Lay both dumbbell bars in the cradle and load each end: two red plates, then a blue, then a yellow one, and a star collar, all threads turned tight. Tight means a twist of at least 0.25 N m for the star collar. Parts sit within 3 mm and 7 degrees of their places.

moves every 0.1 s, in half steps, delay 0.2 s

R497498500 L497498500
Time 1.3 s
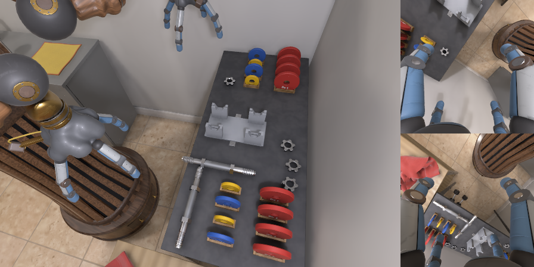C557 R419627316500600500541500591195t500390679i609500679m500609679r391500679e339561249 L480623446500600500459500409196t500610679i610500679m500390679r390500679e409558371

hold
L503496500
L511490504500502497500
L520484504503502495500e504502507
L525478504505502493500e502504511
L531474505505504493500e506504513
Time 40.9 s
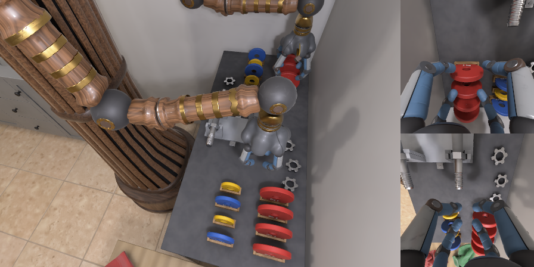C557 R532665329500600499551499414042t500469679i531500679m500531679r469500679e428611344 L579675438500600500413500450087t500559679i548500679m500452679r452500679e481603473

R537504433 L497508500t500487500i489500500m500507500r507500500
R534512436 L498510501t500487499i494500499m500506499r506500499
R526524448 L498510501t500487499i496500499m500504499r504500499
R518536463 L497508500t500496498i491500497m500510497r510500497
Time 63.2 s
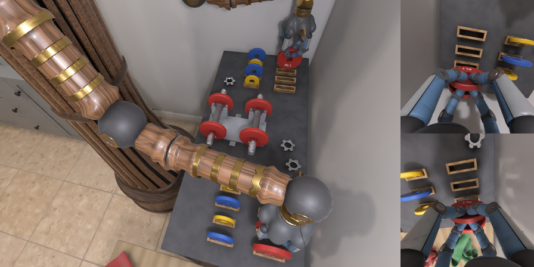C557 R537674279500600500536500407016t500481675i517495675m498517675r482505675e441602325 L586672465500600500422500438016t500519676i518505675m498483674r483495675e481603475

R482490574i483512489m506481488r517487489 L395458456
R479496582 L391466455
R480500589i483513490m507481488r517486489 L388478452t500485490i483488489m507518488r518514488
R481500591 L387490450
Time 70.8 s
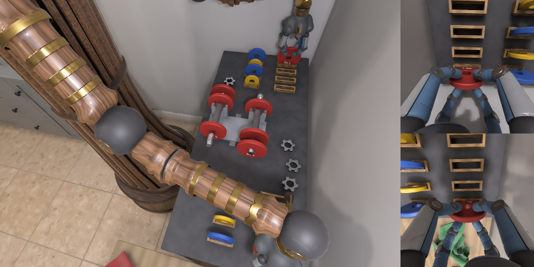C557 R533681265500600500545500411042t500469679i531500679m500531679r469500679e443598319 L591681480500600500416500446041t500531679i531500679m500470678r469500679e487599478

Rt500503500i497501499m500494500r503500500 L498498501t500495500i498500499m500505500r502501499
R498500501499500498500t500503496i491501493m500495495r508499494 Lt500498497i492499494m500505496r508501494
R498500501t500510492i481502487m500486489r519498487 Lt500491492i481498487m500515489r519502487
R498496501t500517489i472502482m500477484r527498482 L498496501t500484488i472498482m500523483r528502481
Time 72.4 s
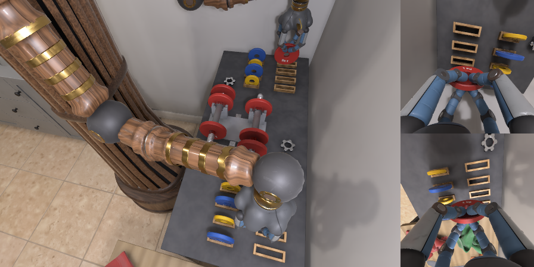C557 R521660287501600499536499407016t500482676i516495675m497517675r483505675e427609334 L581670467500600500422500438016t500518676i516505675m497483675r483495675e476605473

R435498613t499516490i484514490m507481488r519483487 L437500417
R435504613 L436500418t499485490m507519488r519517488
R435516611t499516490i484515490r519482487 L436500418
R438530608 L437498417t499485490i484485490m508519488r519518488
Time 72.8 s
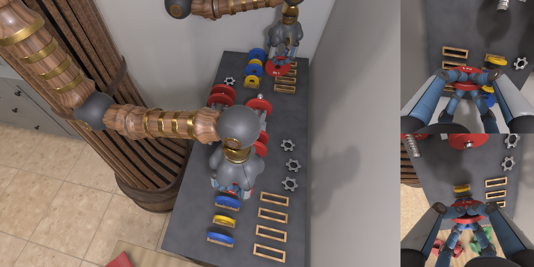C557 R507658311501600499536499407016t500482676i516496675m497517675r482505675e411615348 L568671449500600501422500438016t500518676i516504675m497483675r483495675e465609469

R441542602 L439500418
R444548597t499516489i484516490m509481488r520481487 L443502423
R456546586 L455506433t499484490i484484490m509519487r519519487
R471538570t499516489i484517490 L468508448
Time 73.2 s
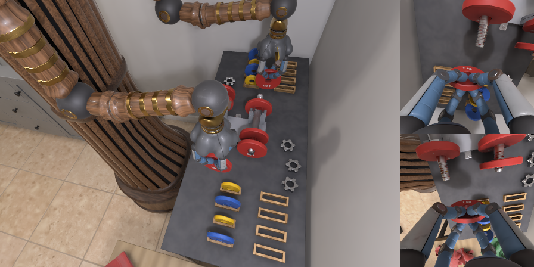C557 R494665334501600499535499406016t500482676i516496675m497517675r482504675e394616360 L555672431500600501422500438016t500518676i516504675m497483675r482496676e456612466

R487524549t499517489m510481488r520481486 L482508468
R497510524t499517489i485518490 L493504483t499484490i485483490m510519487
R501498510t499517489
Rt499517489m511481487
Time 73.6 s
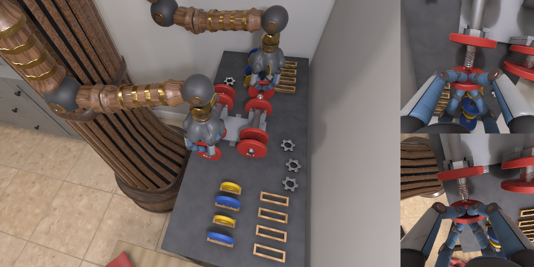C557 R487675350500600499536499407016t500482676i516496675m497517675r482504676e384615365 L547676419500600501422500438016t500518676i516504675m497483675r482496676e453613464

Rt498517489
Rt498517489 L496492501t499484489i485482490m511520487
Rt498517489m512481487
R497494500t498517489 L497492500t499484489
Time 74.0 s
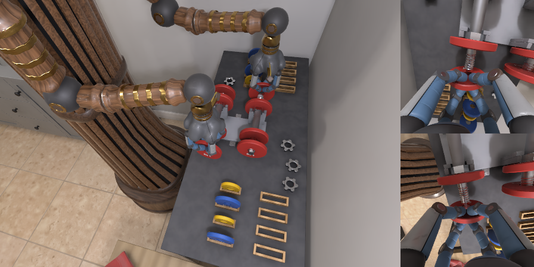C557 R488676351500600500536499407016t500482676i516496675m497518675r482504675e384615366 L547676418500600500422500438016t500518676i516504675m497483675r482496676e453613464

R497494500500498500500t498517489 L499492498t499484490m512520487
R498494501500496500500t498517489m513481487 L497492497500504500500t499484490
R501494507500492500500t498517489 L495492491502508499500t499484489m512520486
R502494514500488500500t498517489 L492492485502510499500t499484489
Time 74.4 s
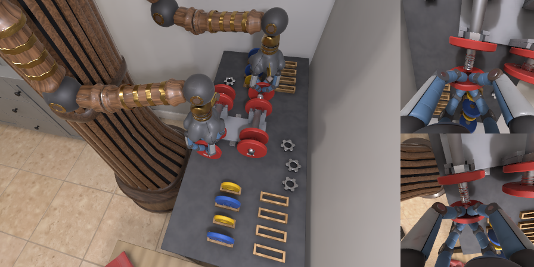C557 R488676351500600500536500407016t500482676i516496675m497518675r482504675e384615366 L547676418500600500422500438016t500518676i516504675m497483675r482496676e453613464

R503494524500488500500t498517489 L490492477502510499500t498484489m513520486
R505494533t498517489m514481487 L488492468t498484489
R508494536502498499500t498517488 L488492465500502500500t498484489
R508496536t498517489 L490494474t498484490m514520486
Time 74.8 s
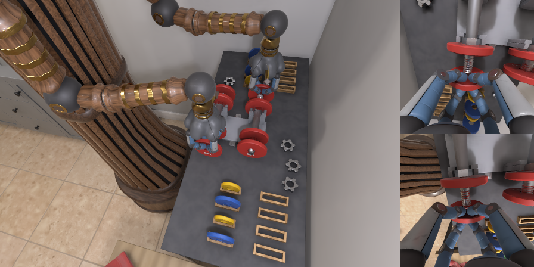C557 R488676354500600500543500410016t500482676i516496675m497518675r482504675e385615365 L546676415500600501418501443016t500518675i517504675m497483675r482496675e454612463

R503496521t498516489m515480487 L495492486t498484490
Rt498516489 L498492494t498484489
Rt497516489 L497492500t498484489
Rt497517489 Lt498484489
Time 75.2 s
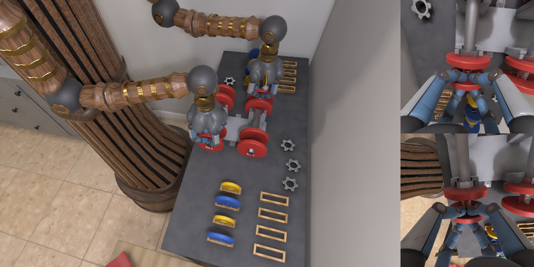C557 R490676359500600500544500410016t500482676i516497675m497518675r482504675e386615365 L545676409500600502417501444016t500518675i517504675m497483675r482496675e455612461

Rt497517489m516480487 Lt498484489m515520486
Rt497517489 Lt498484489
R497504500t499509495i492506496m505489494r511492494 L497498500t499492495i492493495m504511494r510508494
Rt500499500i499500500m500499500r501500500 Lt500500501i499500500m499500500r501500500
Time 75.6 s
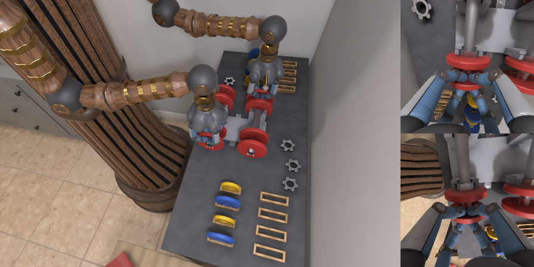C557 R490676360501600500544500410016t500482676i516497675m497518675r482504675e386615365 L544676409500600501417501444016t500518675i517504675m497483675r482496675e455612461

Ri501500500m500501500r499500500 Lt500501500i501500500m500499500r499500500
Rt500498500i502501500m501502500r498499500 Lt500501500i502499500m501498500r499501500
Rt500498500i503502500m501503500r498499500 Lt500502499i503498500m502498500r498501500
Rt500497500i503502500m501503500r497498500 Lt500503499i503498500m501497500r497502500
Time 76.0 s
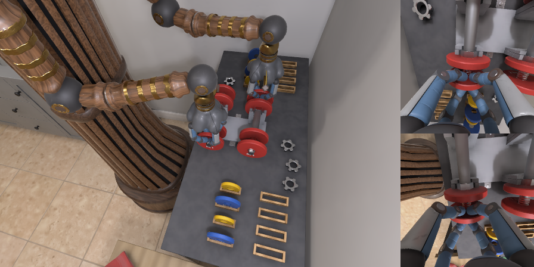C557 R490676360501600500544500410019t500480676i517495675m496519675r481506676e386615365 L544676409500600501417501444019t500520676i517505675m496481675r481494676e455612461

Rt500492501i510503502m503509502r492497502 Lt500508501i510497502m503492501r491504501
Rt500491502i513504503m503509503r489495503 Lt500509502i512496503m503489503r489505502
Ri512504503 Lt500506503m503492503r490505503
Ri506502502m501504502r495498502 Lt500503502i505498502m501495502r495502502
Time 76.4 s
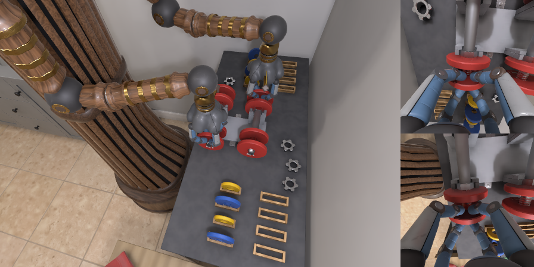C557 R490677360501600500544500410027t500476676i521496676m497523676r477504676e386615365 L544676409500600501417501444026t500524676i522504676m497478675r477496676e455612461

R498492501t500499501i501501501 L498494501
R498484501m501502501 L498484501t500501500
R498476501 L498476501
R497476500 L498476501
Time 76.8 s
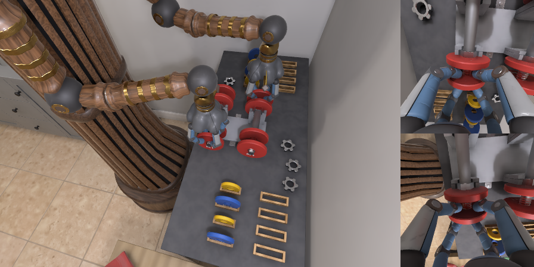C557 R490676360501600500544500410041t500469678i532500679m499530678r469500679e386615365 L544676409500600501417501444041t500530679i531500679m500470678r468500679e455612461

R497482500 L499482498
R500490500 L499490498
hold
L498498501
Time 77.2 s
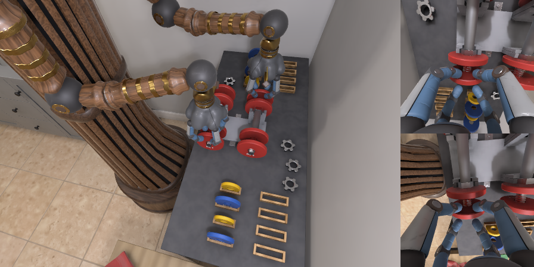C557 R490672360501600500544500410042t500469679i531500679m500531679r468500679e386615365 L544672409500600501417501444042t500531678i531500679m500469678r468500679e455612461

hold
R498494494t500494500i506500500m500506500r495500500 L498496507t500506500i506500500m500493500r494500500
R498484483500498500500t500489500i511500500m500511500r489500500 L499494520t500512500i512500500m500488500r489500500
R503478460503498500500t500484500i516500500m500516500r484500500 L501488544497502500500t500517500i517500500m500483500r484500500
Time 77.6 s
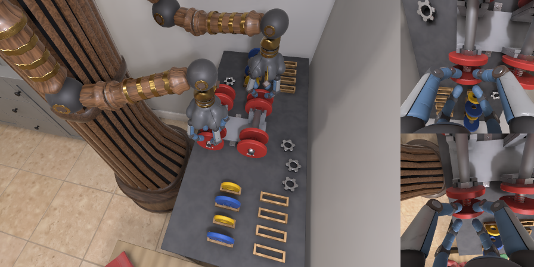C557 R490671360501600500544500410042t500469679i531500679m500531679r468500679e386615364 L545671409500600501417501444042t500531678i531500679m500469678r468500679e455612461

R506476434506498498500t500483500i518500500m500518500r482500500 L504482568493502501500t500518500i519500500m500482500r482500500
R510480411506498498500t500482500i519500500m500519500r481500500 L504482587491502502500t500518500i520499499m500481500r481500500
R511490397507498499500t500482500i519500500m500519500r481500500 L507482595494502502500t500517500i522499499m500481500r481500500
R511496389507498499500t500482500i519500500m500519500r481500500 L506488598494502502500t500517500i519499500m500481500r481500500
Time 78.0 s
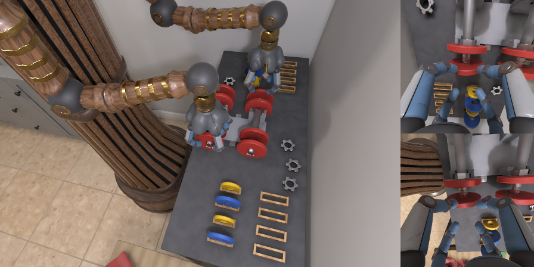C557 R491668351501600503545502411073t500453679i546500679m500546679r454500679e388615363 L545669417500600499417499445075t500548679i548501679m500454678r454500679e452613464

R511498389506498498500t500483500i519500500m500519500r481500500 L508492597493504501500t500517500i517500500m500481500r481500500
R511500389506498498500t500483500i518500500m500518500r482500500 L506496598493504501500t500516500i514500500m500482500r482500500
R511498389506498498500 L504500598493502504500t500511500i510500500r488500500
R510498390506498498500 L505510594493502504500
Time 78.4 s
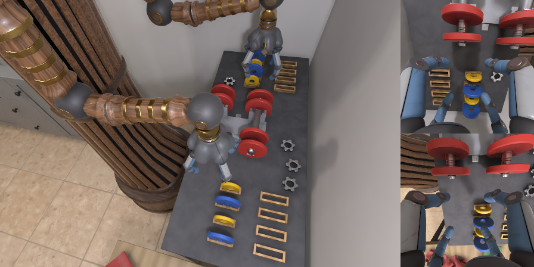C557 R494666328502600508547506412118t500431679i568500679m500568679r431500679e396616358 L547666438499600492415495447119t500570679i571500679m500431679r431500679e448614468

R511498392506498498500 L507524590494502502500
R512508399506498498500 L506540583493502501500
R510526411506500498500m500501500 L505552578493502501500
R506552434505500496500 L505558573496502501500
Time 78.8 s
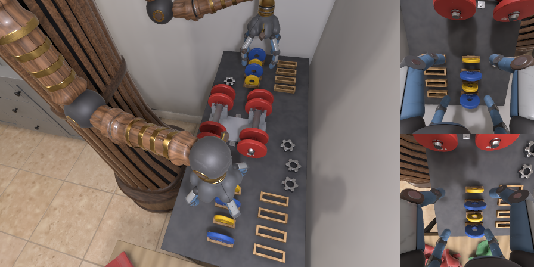C557 R497666304504599514548510413141t500419679i580500679m500580679r420500679e407615349 L549669458496599486414490449142t500580679i580500679m500419678r420500679e448614472

R501576456503498497500 L504558565496502501500
R500582476502498499500 L501554550496502501500
R501572489502500499500 L499548530497500500500
R497554497 L499538514
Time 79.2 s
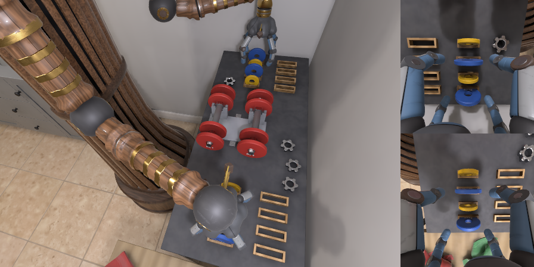C557 R498677289505598519550514414141t500419679i580500679m500580679r420500679e414614341 L550681474494598481414486452142t500580679i581500679m500419678r420500679e451614475

R497532500499500498500 L498524504
R497516503 L497510500
hold
L497500500
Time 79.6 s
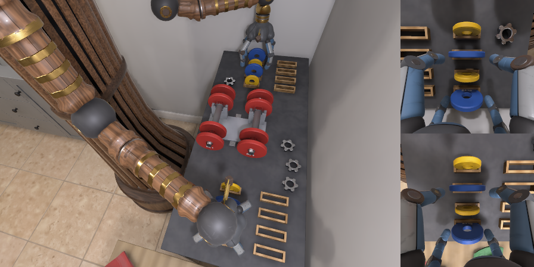C557 R499690287505598521550515415141t500419679i580500679m500580679r420500679e415613340 L551690478494598479414484452142t500580679i581500679m500419678r420500679e452613475

hold
hold
R499502498t500506500i495500500m500495500r505500500 L500502500t500493500i494500500m500507500r506500500
R499504498t500512500i489500500m500489500r511500500 L500504500t500487500i488500500m500512500r511500500
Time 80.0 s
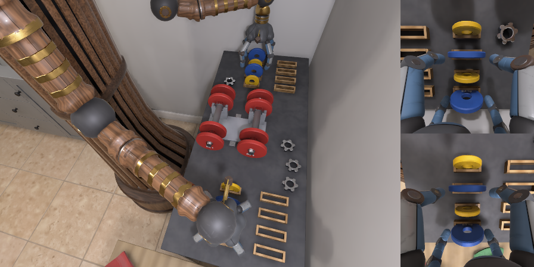C557 R499690287506598520550515415141t500419679i580500679m500580679r420500679e415613340 L550691478494598480414485452142t500580679i581500679m500419678r419500679e452613475

R499502498i488500500m500488500r511500500 Lt500487500i488500500m500513500r512500500
Rt500509500i488500500m500488500r512500500 Lt500490500i488500500m500506500r512500500
R499498498t500499500i498500500m500497500r503500500 Lt500501500i496500500m500506500r506500500
Rt500504499i491500499m499488499r512501499 L498498501t500495499i487500498m499517498r515499498
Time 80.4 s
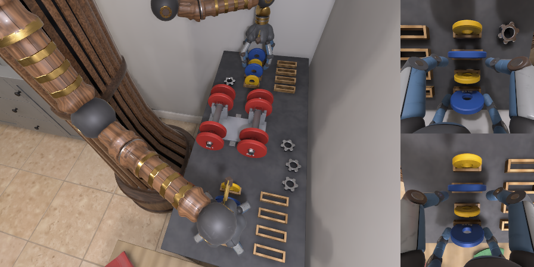C557 R499691287506598520550515415122t500430679i570500679m501572679r427500679e415613340 L551692478494598480414485452121t500568679i570500679m501428679r428501679e452613475

R497498497t500512498i481500496m498478496r523502496 L500500503t500488498i478500496m499528496r526499496
R497498497t500519496i472500493m498469493r532502493 L500500503t500484497i476500495m498531494r529498494
R497498497t500514497i480500495m497472494r528503494 L500498503t500492499i488500498m496524496r523496496
Rt500494501i513500503m496497500r503504500 Lt500508502i515500504m495502501r502495501
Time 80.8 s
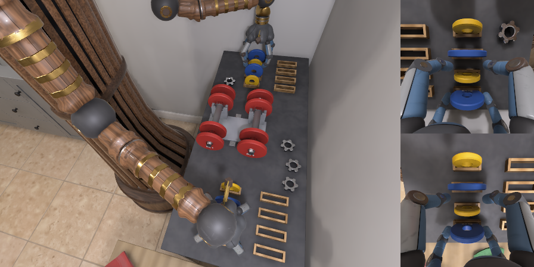C557 R499691286506598520550515415108t500439678i556500677m504567679r433496679e415613340 L551692478494598480414485452106t500559677i553500676m505433678r434505679e452613475

R498496501t500489503m495499501 L496496498
Rm494499501r502506501 Li516500503m494502501
Rm493496500r504507500 Lm493505499r505493499
Rm492495500r506508500 Lm492507499r506492499
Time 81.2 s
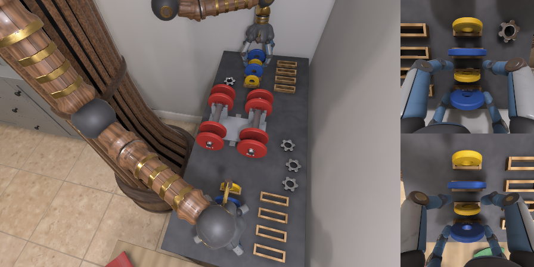C557 R498692286506598520550515415109t500438678i559500678m505567679r433495679e415613339 L551692479494598480414485452111t500563679i560500679m505432679r432505680e452613476

Rm492493500r507508500 Lm491508499r507491499
Rt500499500m491492499r508508499 Lm491509499r508491499
R498492501m491490499r510508499 L498492501m491511499r510491499
R498484501m491489499r511508499 L498484501m491512499r511491499
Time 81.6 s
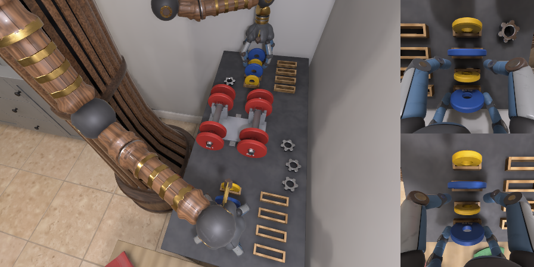C557 R498691286506598520550515415113t500437679i563500679m503569680r431498680e415613339 L551692479494598480414485452114t500564679i563500679m502431679r431502679e452613476

R499470498m491488498r512509498 L498470501m491513498r513491498
R499456498m491487498r514509498 L498454501m491515498r514491498
R497444500497498500500m491485498r515509498 L497440500502504496500m491516498r515491498
R498438504497492500500m491484497r516510497 L493434495502510493500m491517497r516491497
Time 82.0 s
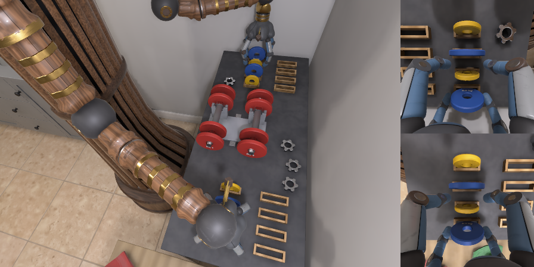C557 R499688286506598521550515415114t500436679i563500679m502570680r430498680e415613340 L551688479494598479414485452114t500564679i564500679m502430679r430502680e452613476

R505448514495472497500m490483497r517510497 L481440485504530483500m490518497r517490497
R512462526492448494500m490482497r518510497 L469452474509552471500m490519497r519490497
R519482537488424492500m490481496r519511496 L456466465511572461500m490520497r519490497
R524494543484406490500m489480496r520511496 L452474460514586456500m489521496r520489496
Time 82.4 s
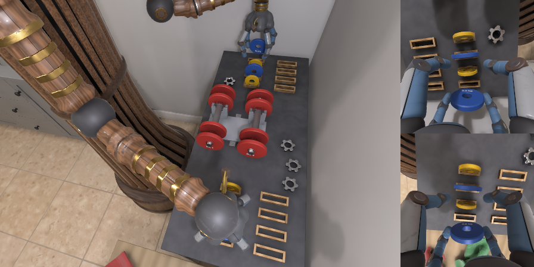C557 R500677288505598519563511423113t500436679i563500679m502569679r431498679e415613340 L549675476501598482406494467114t500564679i564500679m502431679r430502679e447614475

R525500547482400492500r521511496 L449480457519594462500m489521496r521489496
R527500548482400492500m488479496r522512496 L450486456526596472500m489521495r523488495e420498485
R527500548485398495500m488478495r523512495 L453492456530598479500m488522495r523487495
R527502548485398498500m487477495r523513495 L455496457534598484500m487522495r524486495
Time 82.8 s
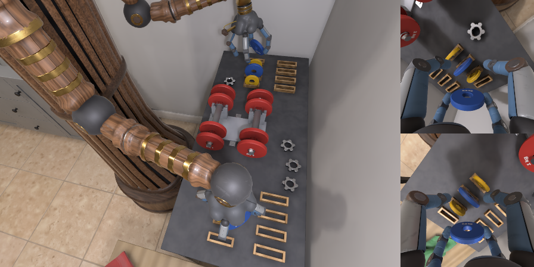C557 R505676297501600510598501481113t500436679i563500679m502569679r431498679e414614343 L539671468519597486408522532112t500564679i564500679m502432679r431503679e424616472

R525500547486400499500m487477495r524513495 L455496457536598487500m486522495r524485495
R525500547487400501500m486476495r525514495 L453496459537598491500m486523495r525485494
R525500547488398505500r526515494 L453500459537598494500m485523495r526484494
R524500548488398508500m485475494e510498496 L456508459536598498500m484524495
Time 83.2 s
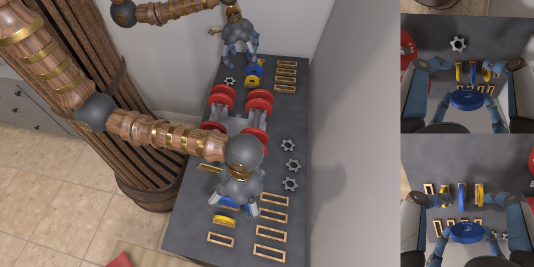C557 R511677307498600500584502555112t500436679i563500679m503568679r432497679e415614345 L530670458523597496458514590111t500564679i564500679m503433679r432503679e411615472

R525498547489400509500m485474494r527516494 L461516462532598506500r526483494
R525500547491400511500m484473494r528516494 L463522464533598516500m482525494r527483494
R525502550493400514500r528517493 L463524464531594526500m482526494r528482494
R524502548493406514500m483472493r529517493 L464526462531588532500m481527494
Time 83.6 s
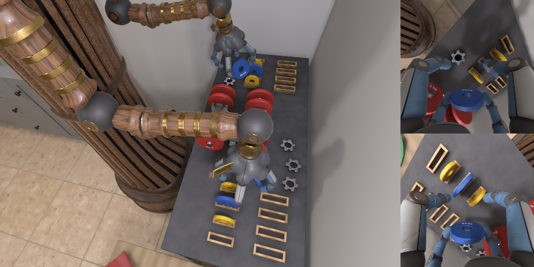C557 R517678316495599489521512597112t500436679i563500679m503568679r432497679e417613345 L521673450521598505532488594112t500564679i564500679m504433679r433503679e406614476

R521506545495424512500m482471493r529518493 L469526461524572527500r529481493
R516510542497446508500m482470493r530518492 L474524461517550520500m480528493r529480493
R508510530500472503500r531519492 L483516472509526511500m480529493r530480493
R504506520m481469492 L490510482501510504500m479530492r530479492
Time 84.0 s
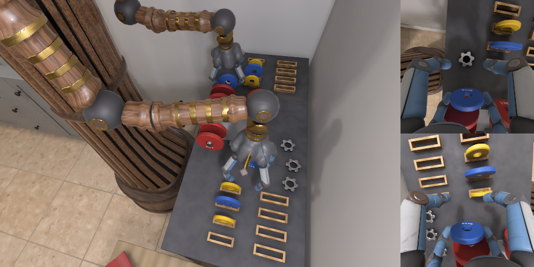C557 R522680326494598480457515589112t500436679i563500679m503568679r432497679e422612345 L513680442507598518582484555112t500564679i564500679m503432679r433503679e414615477

R499502508502500499500m481468492r532519491 L493502492r531479492
Rm480467492r533520491 Lm478531492
Rm480467491r534520491 Lm477532491r532478491
R498494501m479466491r534521491
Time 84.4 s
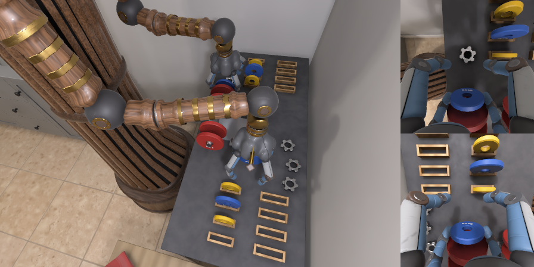C557 R523682330494598479450515585112t500436679i563500679m503568679r432497679e423612346 L511682439506598521587485547112t500564679i564500679m503432679r433503679e417615476

Rr535521490 L499496498m477533491r533477491
R500494503500500500500m478465490r535522490 L497496497500498500500m476534490r534477490
R501494507497500500500m478464490r536522489 L496496493503498500500r534476490
R503494516496500501500r537523489 L495496486504498499500m475535489r535476489
R504494523496500501500m477463489 L494496478504498499500m475536489r535475489
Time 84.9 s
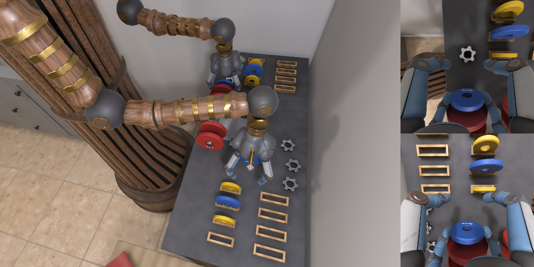C557 R523682330494598479450516585112t500436679i563500679m503568679r432497679e423612345 L511682439506598521586485548112t500564679i564500679m503432679r433503679e417615476

R505496530497500500500m477462489r538523488 L492496473m474536488r536475489
R506498534m476462488r538524488 L491498465m474537488
R506498532m474462488r538525488 L491498465m473537488r536473488
R505496527m473466488r537526487 L492496470m471535488r535472488
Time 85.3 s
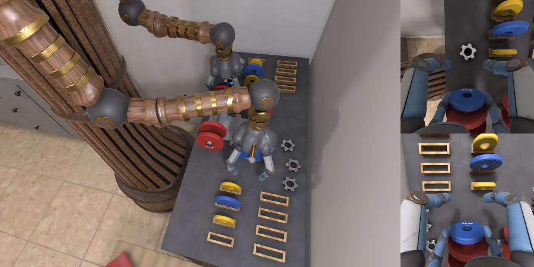C557 R525682334493597475450518585110t500436679i563500679m504566679r433497679e425612346 L511682435506597525586482549111t500564679i564500679m504433679r433503679e419616475

R503494521503498500500m468470489r536527487 L491494478m464531488
Rm463473489r535528487 L492494485m459527488r533471487
Rm460475489 Lm456525488r532470487
Rm458476490r533529487 Lm455523488r531469487
